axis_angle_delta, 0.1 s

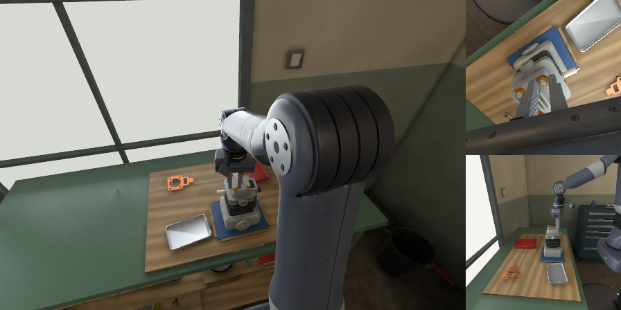R 468 17 239, -1 0 -100, 26 97 0, 18. Base. Camera 23 133 757, 73 -18 -65, -24 -97 0

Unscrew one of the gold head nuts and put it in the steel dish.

position: 0.0 0.0 -0.5; rotation: 0.00 0.00 -1.00 30.0
